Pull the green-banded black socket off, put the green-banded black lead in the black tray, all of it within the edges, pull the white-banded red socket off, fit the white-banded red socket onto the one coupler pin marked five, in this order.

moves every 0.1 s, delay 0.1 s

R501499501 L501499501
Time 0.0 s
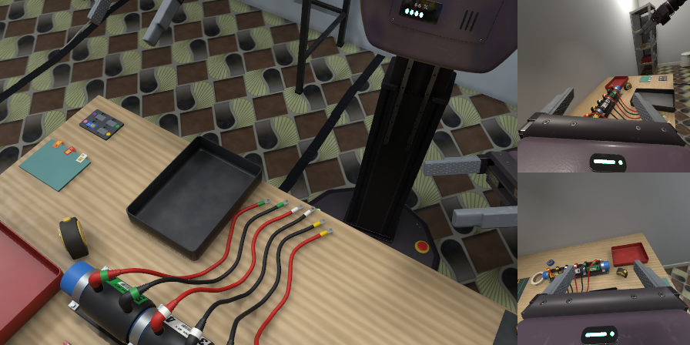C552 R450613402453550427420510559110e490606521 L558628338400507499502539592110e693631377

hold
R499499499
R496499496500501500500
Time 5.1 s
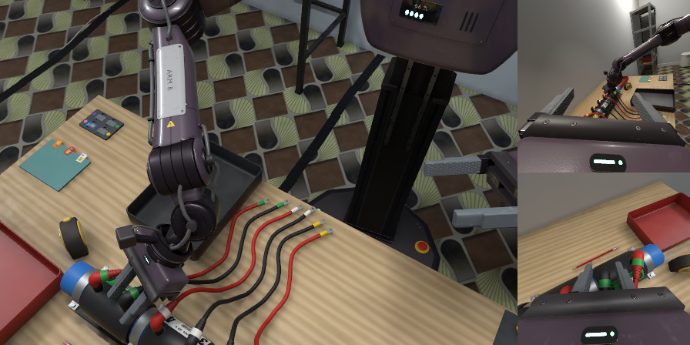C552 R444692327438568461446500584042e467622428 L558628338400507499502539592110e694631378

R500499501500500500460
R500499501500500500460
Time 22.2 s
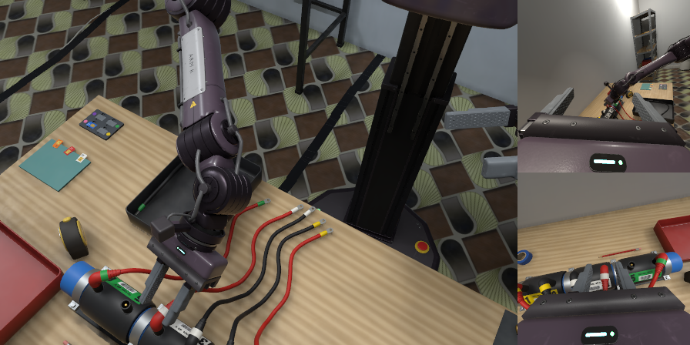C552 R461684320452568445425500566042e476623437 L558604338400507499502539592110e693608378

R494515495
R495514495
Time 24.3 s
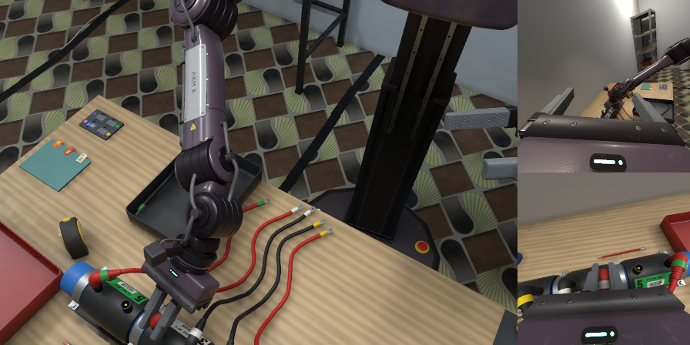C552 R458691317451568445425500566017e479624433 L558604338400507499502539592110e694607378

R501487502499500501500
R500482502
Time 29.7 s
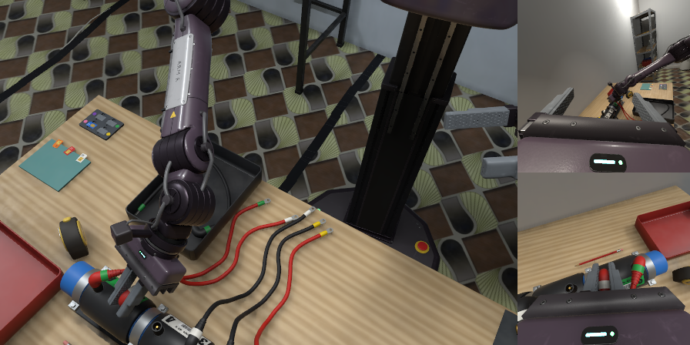C552 R444691326444568453435500576017e476623438 L558604338400507499502539592110e694607378

hold
R501501503
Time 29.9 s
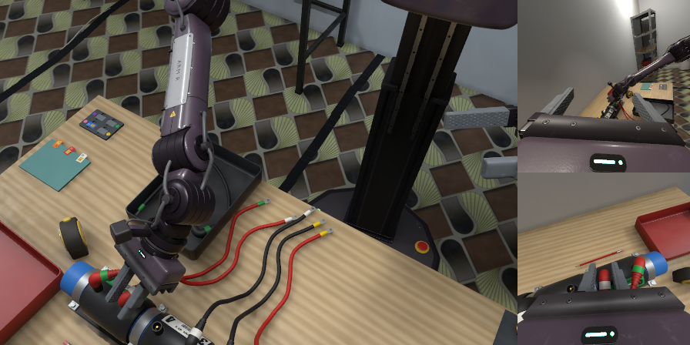C552 R444690326444568452435500576042e476623438 L558604338400507499502539592110e694607378

hold
hold
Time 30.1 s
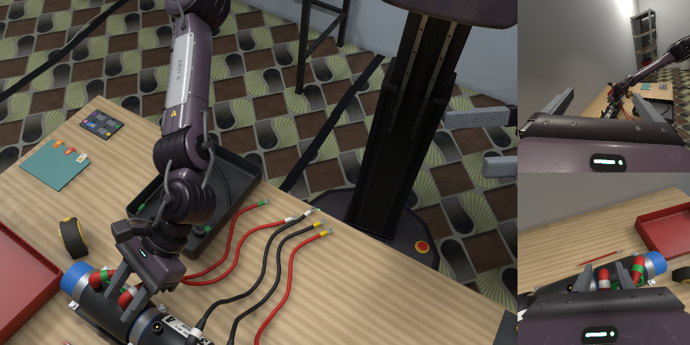C552 R444691327444568453435500576042e476623438 L558604338400507499502539592110e694608378

R501499501
R502494503
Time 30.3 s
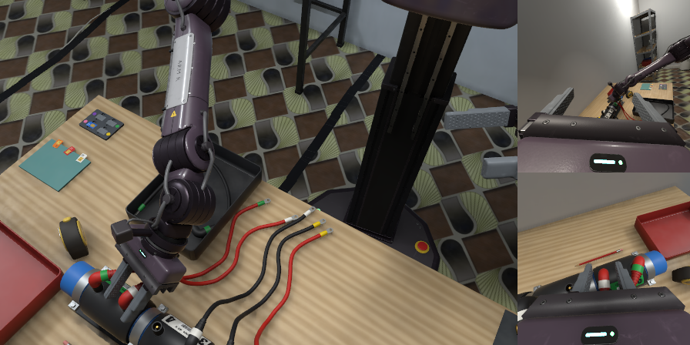C552 R444691327444568453435500576042e476623438 L558604338400507499502539592110e693608378

R504487505
R507480508e498500509
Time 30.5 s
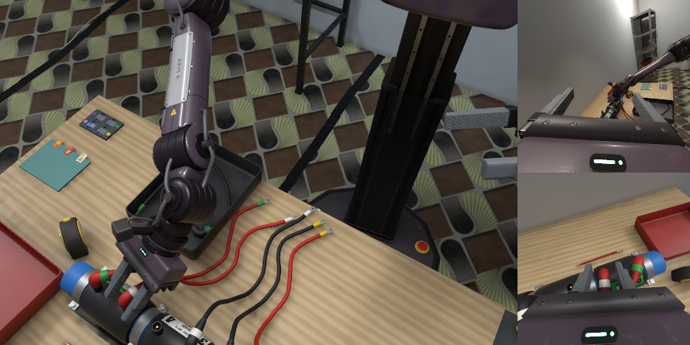C552 R445687328444568453435500576042e475622440 L558604338400507499502539592110e693608378

R510473510
R512467511
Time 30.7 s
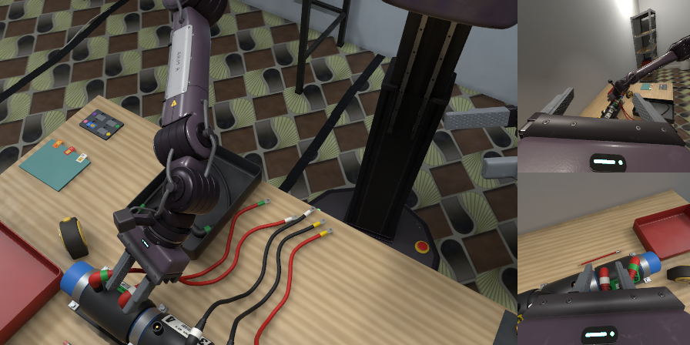C552 R447683329444568453435500576042e474622443 L558604338400507499502539592110e694607378

R512461511
R512460511
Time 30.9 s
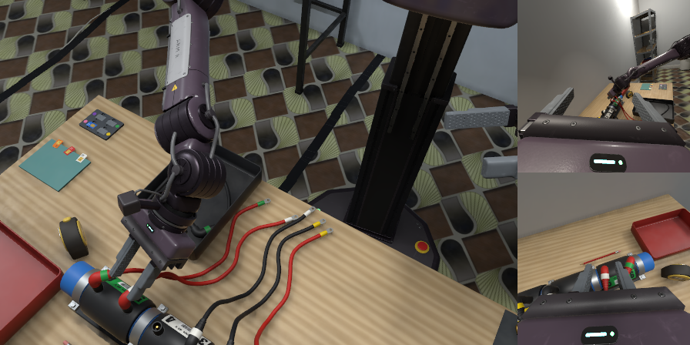C552 R450672332444568452435500576042e473621446 L558604338400507499502539592110e694607378

R512463511
R509472508
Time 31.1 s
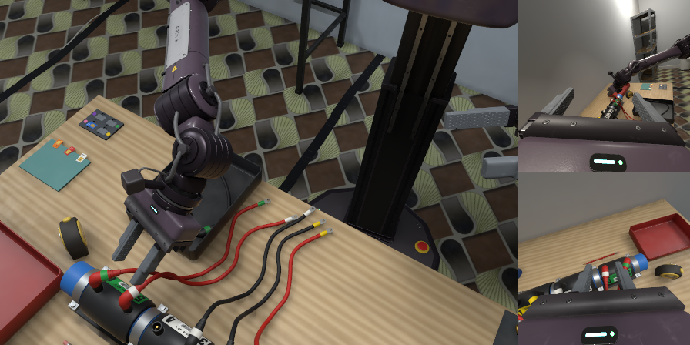C552 R452666334444568452435500576042e472621449 L558604338400507499502539592110e693607378

R505483505
R503492503
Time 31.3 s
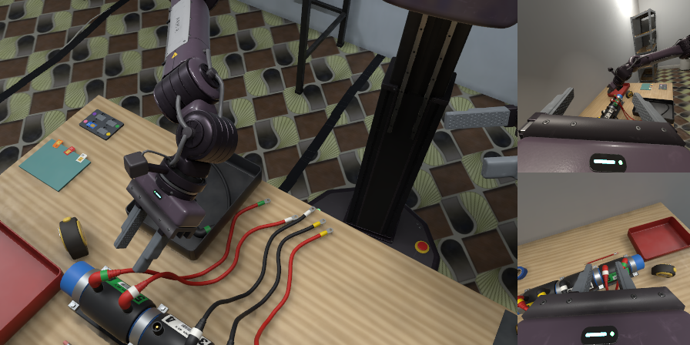C552 R454662335444568452435500576042e473622449 L558604338400507499502539592110e693607378

hold
hold
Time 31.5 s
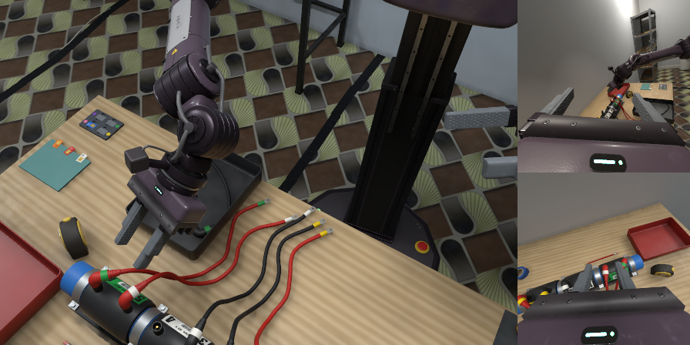C552 R454662335444568453435500576042e473622449 L558604338400507499502539592110e693607378

hold
hold
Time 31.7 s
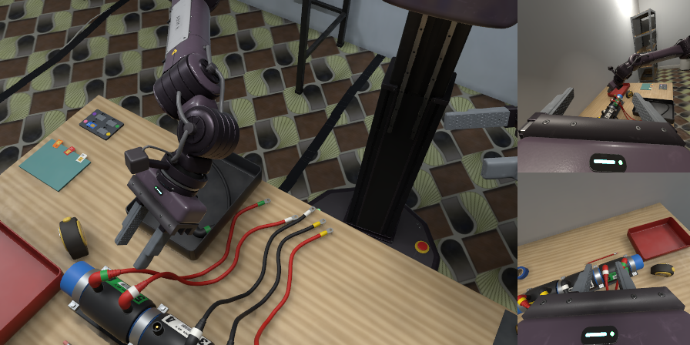C552 R454662335444568453435500576042e473622449 L558604338400507499502539592110e693607378

hold
hold
